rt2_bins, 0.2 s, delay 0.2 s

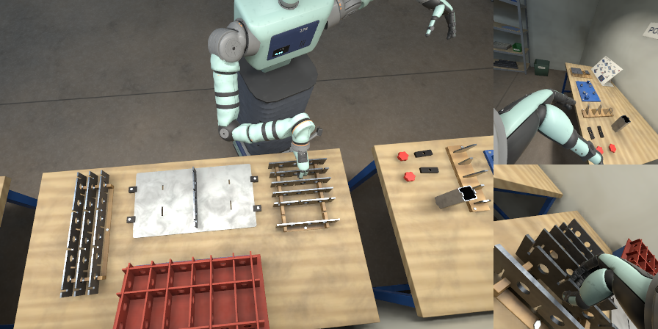R 492 -126 65, 0 0 -100, 95 -32 0, 17, tips 13 24 104, 17 54 105, 3 54 105. L 361 366 418, 77 -32 -55, -22 -95 24, 81, tips 13 10 103, 18 -89 104, 3 -89 105. Base. Camera 737 -469 1069, -33 15 -93, 41 91 0

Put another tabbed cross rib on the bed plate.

0 128 128 128 128 128 128 200 128 128 128 128 128 128 128 128 128 128 128 128 128 128 128 0 128 128 128 128 128 128 128 128 128 128 128 128
